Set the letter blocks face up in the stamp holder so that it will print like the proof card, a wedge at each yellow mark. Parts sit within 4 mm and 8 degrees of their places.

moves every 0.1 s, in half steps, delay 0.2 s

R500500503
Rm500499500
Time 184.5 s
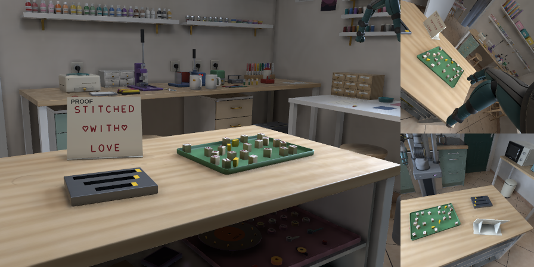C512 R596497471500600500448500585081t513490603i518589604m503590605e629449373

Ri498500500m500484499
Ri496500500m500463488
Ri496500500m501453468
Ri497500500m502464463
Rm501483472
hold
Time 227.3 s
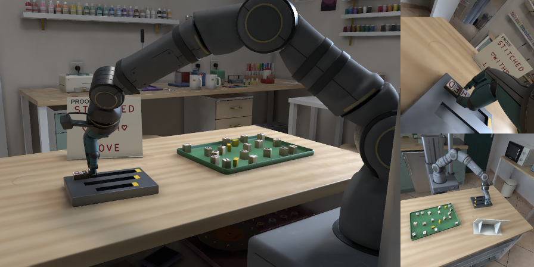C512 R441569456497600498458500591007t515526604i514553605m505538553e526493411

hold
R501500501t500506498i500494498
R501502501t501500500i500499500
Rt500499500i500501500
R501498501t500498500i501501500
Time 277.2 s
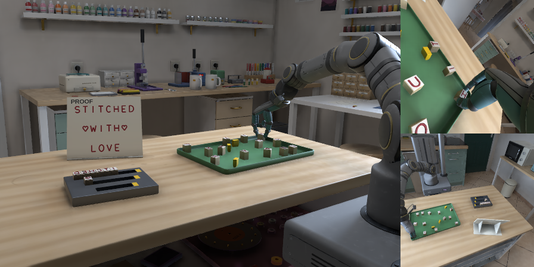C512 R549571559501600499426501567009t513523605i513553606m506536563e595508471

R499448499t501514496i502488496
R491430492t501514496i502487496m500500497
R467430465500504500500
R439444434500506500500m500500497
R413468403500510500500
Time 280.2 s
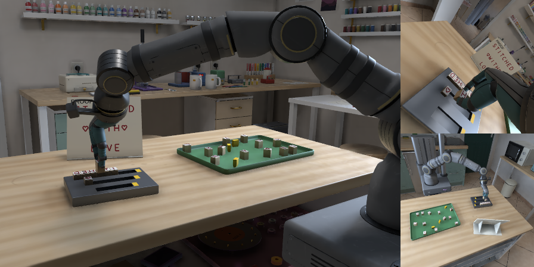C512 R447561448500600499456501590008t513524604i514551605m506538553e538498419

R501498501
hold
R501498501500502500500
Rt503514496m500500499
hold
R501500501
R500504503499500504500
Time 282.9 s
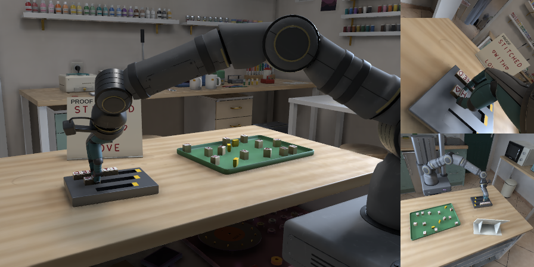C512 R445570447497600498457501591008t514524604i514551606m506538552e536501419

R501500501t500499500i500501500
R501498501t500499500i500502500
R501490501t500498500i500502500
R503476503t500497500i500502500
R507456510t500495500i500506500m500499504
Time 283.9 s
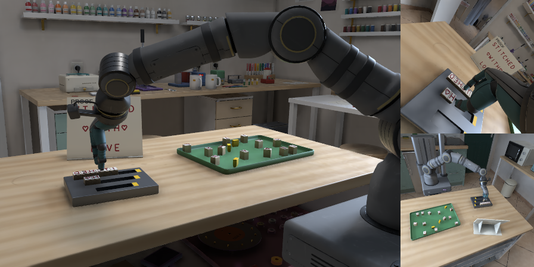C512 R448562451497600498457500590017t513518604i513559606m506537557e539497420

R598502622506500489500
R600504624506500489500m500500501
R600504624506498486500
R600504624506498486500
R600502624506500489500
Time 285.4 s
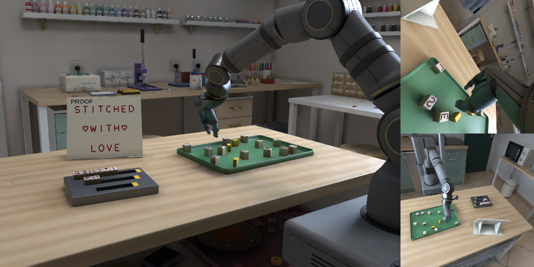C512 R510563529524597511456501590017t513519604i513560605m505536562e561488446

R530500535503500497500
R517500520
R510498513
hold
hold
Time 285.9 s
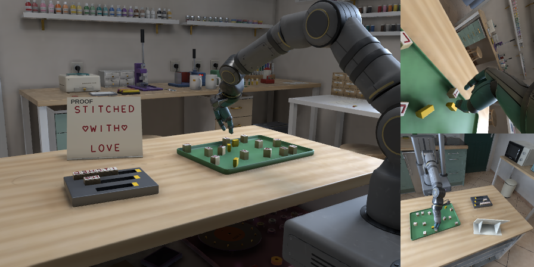C512 R521564541527595513456501590017t513519604i513560605m505536562e564491452

hold
R497506503
R496514504
R494524506
R496530504
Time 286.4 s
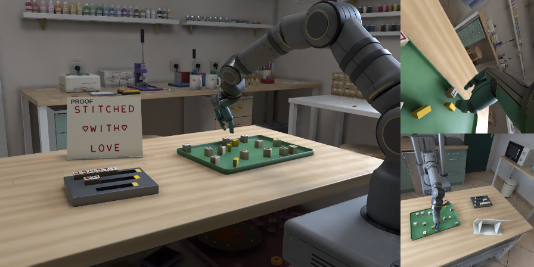C512 R521564542527595513456501590017t513519604i513560605m505536562e564492453

R497528503
R499524501
R500518500
R501512501
R501506501
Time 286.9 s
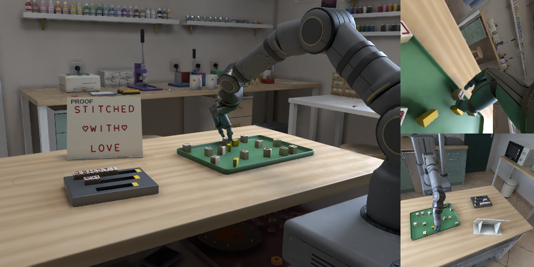C512 R520570543527595513456501590017t513519604i513560605m505536562e562494454

hold
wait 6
R501500501t500505500i500496500
R501502501
Rt500505500i500496500
Rt500504500i500496500
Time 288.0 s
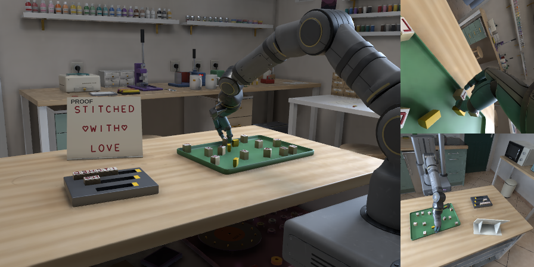C512 R520571543527595513456501590016t513519604i513560605m505536562e562495454

Rt500504500i500496500
R501498499t500504500i500496500
R501488499t500502499i500498499
R501474499500498500500t500507498i501493498m500500499
R500448500t501512496i502488496m500500497
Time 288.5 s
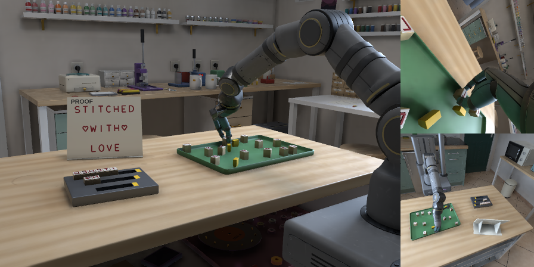C512 R520571543527595513456501590008t513525605i513555605m505536562e562495454

R499430496500492500500t501513496i502488496
R490430479500474500500i502488496m500500497
R481442459500450500500m500500497
R476468442500430500500
R473488431500418500500m500500497
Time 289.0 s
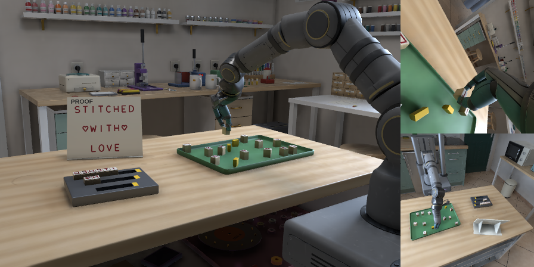C512 R519561542527595515451501587006t513526604i513554605m505536559e565491452

R468500427500412500500
R467504425500408500500
R467504425500408500500m500500498
R468504427499408501500e584530549
R467502428499408501500
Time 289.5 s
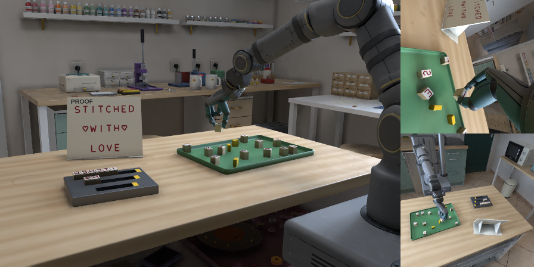C512 R513558528515595527411501545006t513526604i513554605m505537555e580484451

R467500428499408501500m500501499
R467500428499408501500
R468502429497408503500
R468504429497408503500
R468506429499408501500
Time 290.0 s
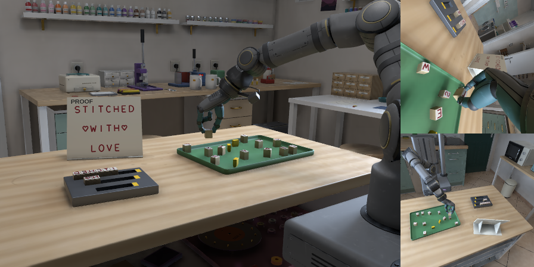C512 R505558512495595531402502478007t513526604i513554605m505537553e593492461

R466506429499408501500
R467506431500408500500
R467506431500408500500
R467506431500410500500
R467504431499410499500
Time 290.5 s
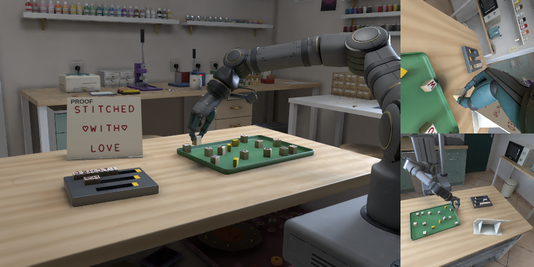C512 R497559496476595519439501421007t513526604i513554605m505538553e589505470

R466504432499410499500
R466504435499414499500
R469504438500420500500
R474504446500432500500
R479502456500444500500
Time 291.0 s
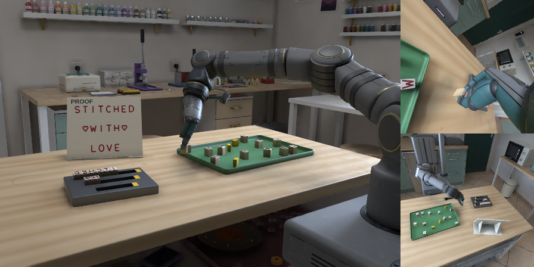C512 R489561481469595500502500400007t513526604i513554605m505538553e570515471

R486502469500460500500
R491500480500474500500
R496500490500486500500
hold
hold
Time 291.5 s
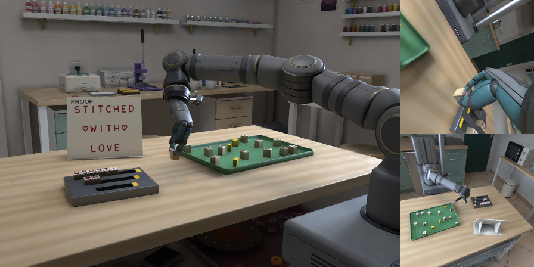C512 R485561471472595488541501409007t513526604i513554605m505538553e554520464

hold
hold
Rt502513496m500500499 B500504500
B500515500
B500530500
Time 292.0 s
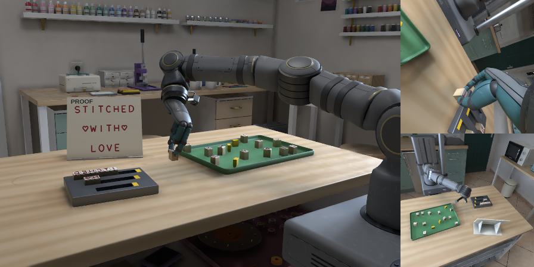C512 R485561471472595487543500410007t513526604i513554605m505538553e553520463

B500544500
B500553500
B500557500
B500555500
B500548500
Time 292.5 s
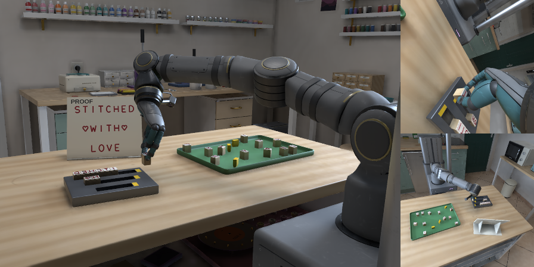C512 R467561460472595487543500410007t513526604i513554605m505537552e538520454

B500536500
B500521500
hold
hold
hold
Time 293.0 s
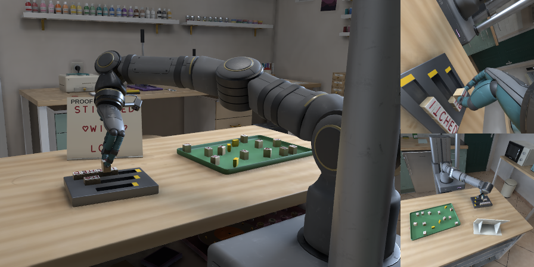C512 R450562449472595487543500410007t513526604i513554605m505537552e520520442

hold
hold
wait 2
R499502501499500504500
R497506503497500506500
R496510504496500507500
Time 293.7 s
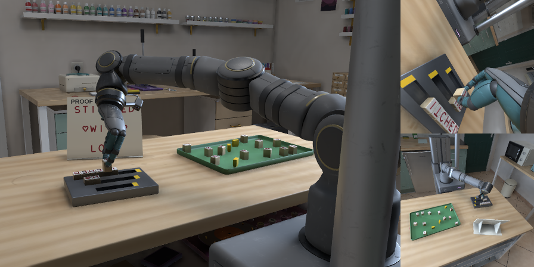C512 R451561449472595487543500410007t513526604i513554605m505537552e519520442

R496512501
R497512500
R499512499
R500512500
R500514500
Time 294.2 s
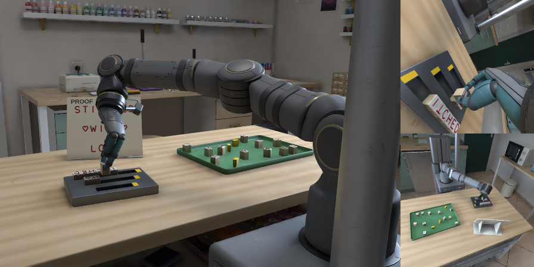C512 R450564449469594485543500410007t513526604i513554605m505537552e520521443

R500514500
R500512500
R500510500
R500510500
R500510500
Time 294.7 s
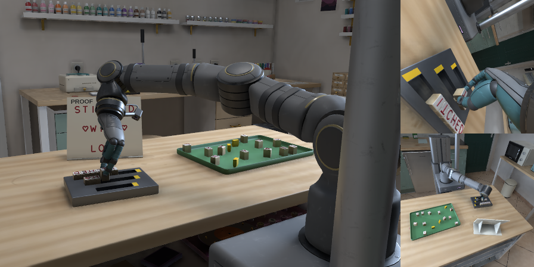C512 R450567449469594485543500410007t513526604i513554605m505537552e520523443

R500510500
R500508500
R500506500
hold
hold
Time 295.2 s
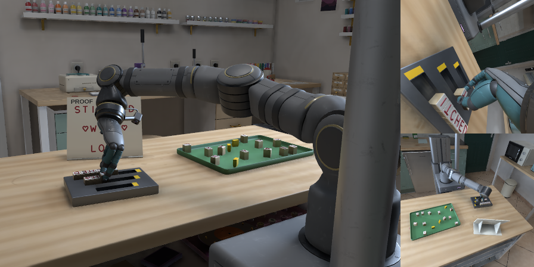C512 R449569449469594485543500410007t513526604i513554605m505537552e520523443

hold
R500500500t501509498i501492498
Rt500503499i500498499
Rt500499500i500501500
R501498501t500499500i500501500
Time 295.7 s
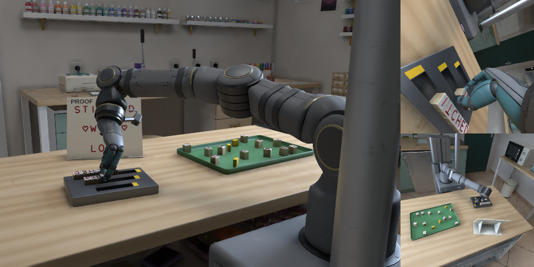C512 R449570449469594485543500410007t513526604i513554605m505537552e520524443

R501490501t500498500i500501500
R501476501500502500500t500498500i500502500
R506456506500506500500t500497500i500503500
R511444511501514499500t500496500m500500501
R524454530501534496500i500501500m500499505
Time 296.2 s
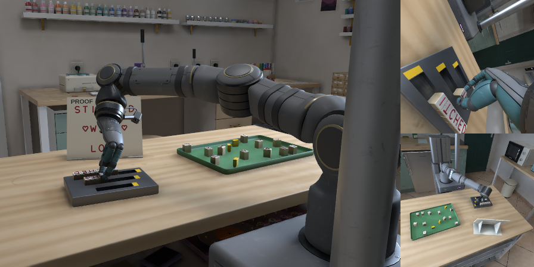C512 R449567449469594485542500409011t513523604i513557605m505537552e519523443

R537474548503554494500i500501500m500500506
R548490565501570493500m500500506
R556498572500578492500t500499500m500500505
R557500573499580493500m500499503
R556502575497582492500m500500503e598472515
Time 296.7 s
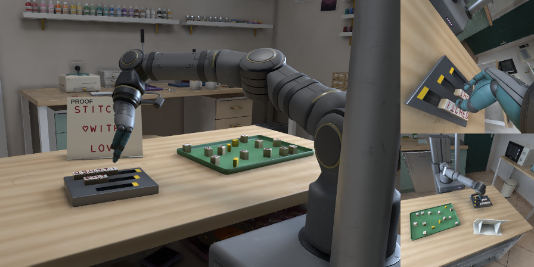C512 R456561458469595498510501401015t513520604i513559605m505537559e531516447

R556502575497582492500
R554502576497582492500
R554502576496582493500
R554502576496582493500
R554502576493582493500
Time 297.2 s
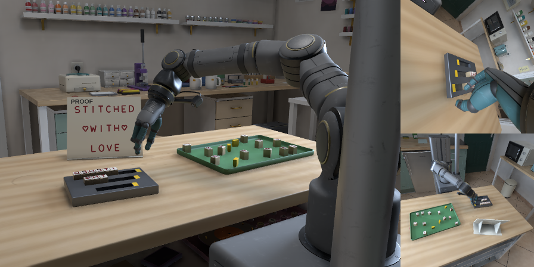C512 R468561475479597512451500413016t513520604i513559605m505537562e551509450

R554502579493582493500
R554502579491582494500
R554502579491582497500
R554500579493582499500
R556502577493582499500
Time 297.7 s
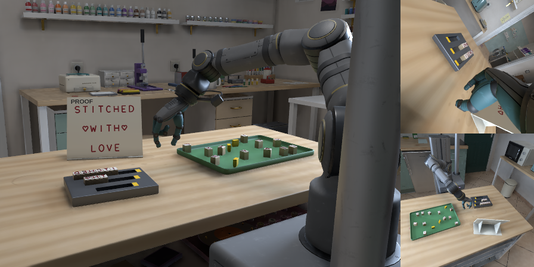C512 R480562492493599516409501458016t513519604i513559605m505537562e562502447

R554502579492582500500
R554502579492582500500
R554502579490582501500
R554500579492582503500
R554500579493582504500
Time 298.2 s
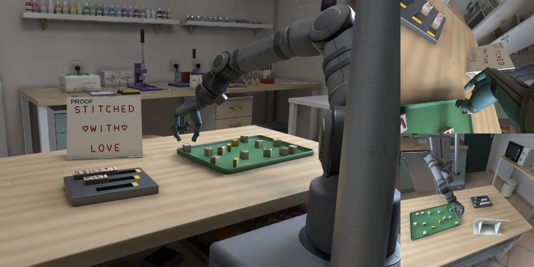C512 R492563509502599510402500519016t513519604i513559605m505537562e564496443

R556500577493582504500
R553502575494578506500
R551502570496574504500
R543500559496564504500
R534500548499552504500
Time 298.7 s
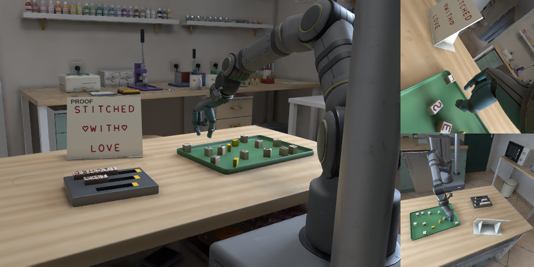C512 R504563525502600502430500572016t513519604i513559605m505537562e558494441

R524500535500536503500
R516500524499524501500
R509500511
hold
hold
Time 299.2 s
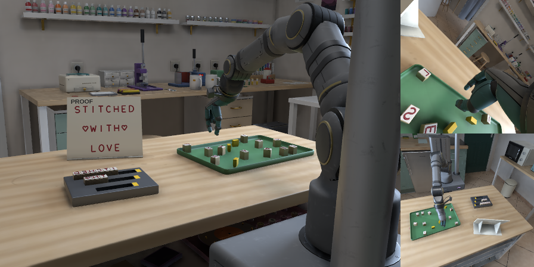C512 R510563534500600499456501590016t513519604i513559605m505537562e552495442

hold
B500496500
B500484500
B500468500
B500455500
B500447500
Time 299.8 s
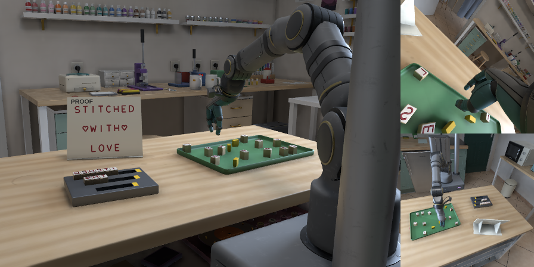C512 R512563535501600499457501590016t513519604i513559605m505537562e554495443

B500446500
B500451500
B500462500
B500476500
hold
